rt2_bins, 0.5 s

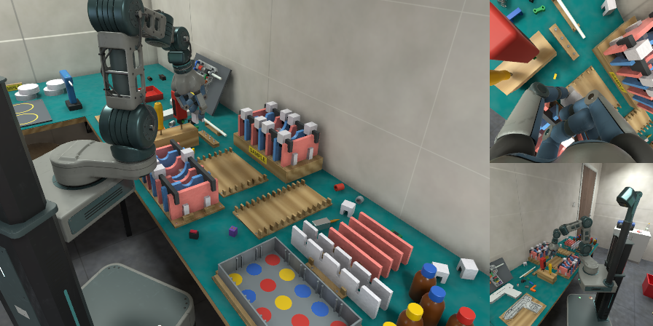R 456 -131 188, 21 -9 -97, -41 -91 0, 27, tips 0 -21 158, -13 0 132, 0 24 158, 23 0 97. Base. Camera -512 -785 699, 77 37 -53, 44 -90 1

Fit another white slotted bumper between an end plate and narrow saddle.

0 55 145 111 129 128 110 215 128 128 128 128 128 128 128 128 128 128 128 128 128 128 128
